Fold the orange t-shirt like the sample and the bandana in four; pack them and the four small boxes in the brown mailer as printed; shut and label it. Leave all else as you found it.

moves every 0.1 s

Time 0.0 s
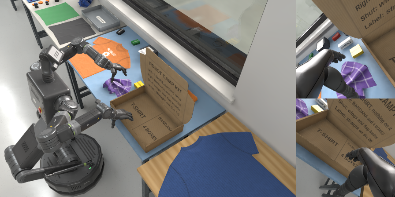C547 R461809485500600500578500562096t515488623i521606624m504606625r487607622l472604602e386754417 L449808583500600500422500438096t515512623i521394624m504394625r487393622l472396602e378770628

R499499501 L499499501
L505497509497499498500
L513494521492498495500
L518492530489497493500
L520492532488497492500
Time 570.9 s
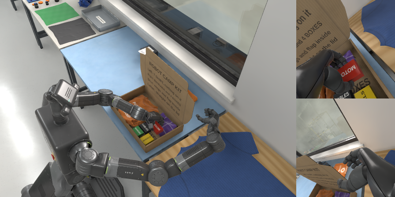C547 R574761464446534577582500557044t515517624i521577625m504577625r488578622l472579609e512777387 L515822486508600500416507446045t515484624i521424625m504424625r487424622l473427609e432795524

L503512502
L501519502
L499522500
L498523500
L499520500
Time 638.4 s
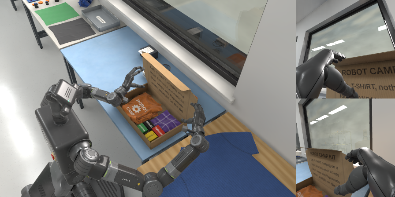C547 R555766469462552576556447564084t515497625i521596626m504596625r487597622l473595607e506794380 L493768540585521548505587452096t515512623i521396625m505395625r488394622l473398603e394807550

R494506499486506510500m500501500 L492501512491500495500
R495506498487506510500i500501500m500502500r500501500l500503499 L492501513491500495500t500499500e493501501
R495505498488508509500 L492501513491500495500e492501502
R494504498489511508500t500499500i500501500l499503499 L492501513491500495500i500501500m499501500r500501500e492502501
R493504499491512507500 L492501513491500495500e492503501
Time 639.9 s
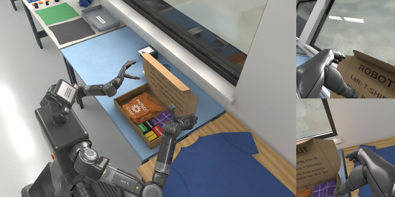C547 R550775469492568573599498512093t515492624i521601625m504601625r487602622l472599605e506784366 L482771563592517535523548415096t515511623i521396624m504395625r488395622l473398604e379811551

R494501504502517502500t500499500i500501500l500502499 L491502521491500495500
R496500505505517500500m500501500e501503507 L492502521491500495500
R497500507507516498500t500499500i500501500m500501500r500501499 L493502522491500495500
R497500509508515497500m500501500l500502499 L494503522490500495500
R498500511509515497500t500499500i500501500m500502500r500501500 L495503521491500495500t500499500m500501500r500501500l499499500e492497504
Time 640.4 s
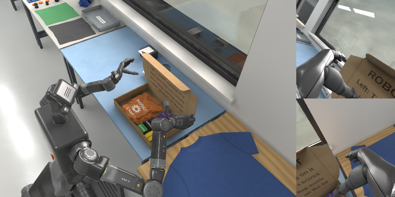C547 R549775473516559579598497482096t515491624i521603625m504602625r487603621l472602604e506787371 L479773575594515532527529408096t515511623i521396624m504395625r488395622l473398603e374811552

R499500512510515497500m500501500r500501500 L496502521491501495500
R500501512510515497500 L498501521491501495500
R500500511511513496500 L500501519491500495500
R500500511513510494500 L501501518491500495500t500500501i500501501
R501500512515508494500 L504501515491500495500
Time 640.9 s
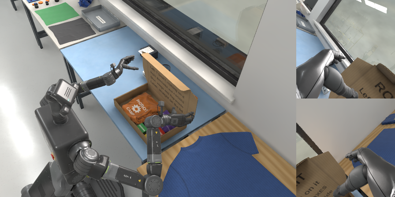C547 R551775480539539584591496459096t515491624i521602625m504603625r487604621l472602603e506796381 L479774586595511529528511405096t515510623i521396625m504396625r488396622l472397603e372810553

R502501513515508494500e494518517 L506500514491500495500
R505500513515509494500e494516519 L509499513493501496500
R507499514515509494500 L513499513494501497500
R512499516513507495500 L518499513
R518499517510506496500 L521498515e521494501
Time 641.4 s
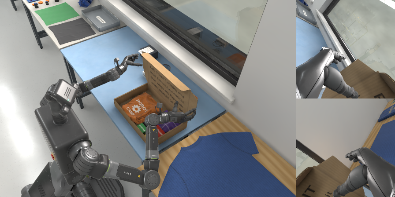C547 R556774488554513583584500446096t515491624i521602625m504603625r487604621l472602603e502805392 L487775593596508527527499404096t515510624i521397625m504396625r488396622l472397603e379810552

R525498519506504497500 L520497514e519492501
R528497520 L517497512e517493500
R523497517 L513497509e514495500
R516498511 L509498506
R508498504
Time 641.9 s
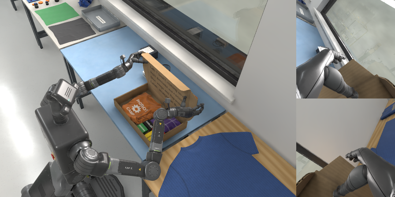C547 R568774497556509582583500444096t515491624i521602625m504603625r487604621l472602603e503803403 L495774599596509527527500404096t515509624i521397625m504396625r488396622l472397603e386807552

hold
hold
R499499499
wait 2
R500499499 L500499499
R500499498
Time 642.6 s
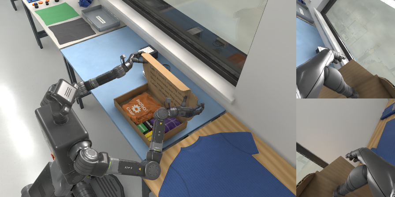C547 R568774497556509582583500444096t515491624i521602625m504603625r487604621l472602603e503803403 L494774599596508527527500404096t515509624i521397625m504396625r488396622l472397603e387807552

L500499499
hold
hold
hold
R499499501t500502501i499500500r500497500l500498501 L501498498t500496501i500501500m500501500r500503500l500502501
R499499503t500508502i500499500m500498500r500495500l500496502 L502498497t500492502i500503501m500503501r500506500l501505503
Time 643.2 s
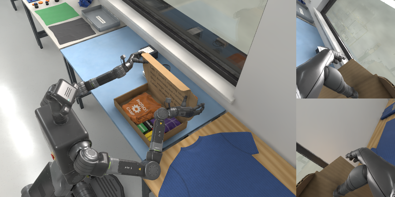C547 R568774497556509582583500444096t515492624i521602626m504603625r487602621l472601604e503803403 L495774599596508527527500404095t515508624i521398625m504397625r488398622l472398604e387807552

R497498503t500503501i500501500r500498500l500499501 L502499496t500494500i500505500m500506500r500503500l500501501
R496498501t500503500i500497500m500495500r500494500l500499501 L501499496i500505500r500504500l500502501
R496499501i500495500m500495500l500498501 L501499495t500499499m500505500r500504500l500503501
R496499501t500504499i500493500m500493500r500495500l500496502 L500498495t500496500i500503500m500505501l500505502
R497499501i500497500r500495500 L500499495t500494500i500504500m500505500r500504500l500505502
